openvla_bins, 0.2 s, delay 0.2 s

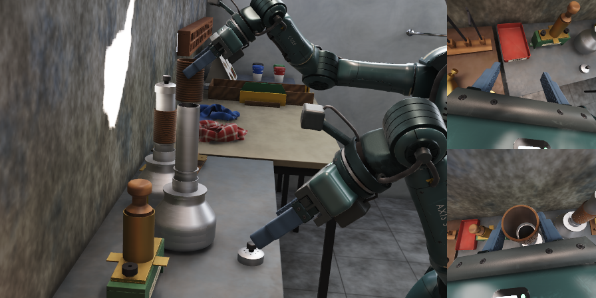R -72 -169 1183, -80 60 11, -7 -27 96, 59. L 66 96 705, -68 54 49, 44 -22 87, 78. Base. Camera 1393, 6 -96 -28

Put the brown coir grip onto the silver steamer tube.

128 134 130 130 128 127 113 128 128 128 128 128 128 181 128 128 128
